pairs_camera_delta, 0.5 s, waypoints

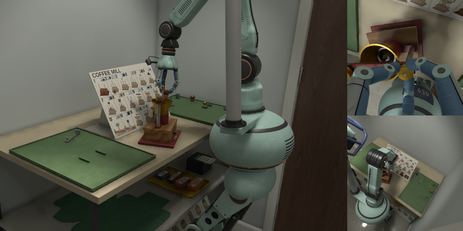R -35 -110 1466, -9 98 15, 74 -4 67, 19, tips 0 -17 145, 17 0 145, -11 15 145. Base. Camera 563, 6 -95 -32

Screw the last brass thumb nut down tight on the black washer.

position x=+1 y=+0 z=+1 rotation rx=-0.1 ry=+0.1 rz=+0.1 grip=+5 thumb thumb_x=+0 thumb_y=-4 thumb_z=+0 index index_x=+3 index_y=+1 index_z=+0 middle middle_x=-3 middle_y=+2 middle_z=+0 | base forward=+0 left=+0 turn_left=+0.0
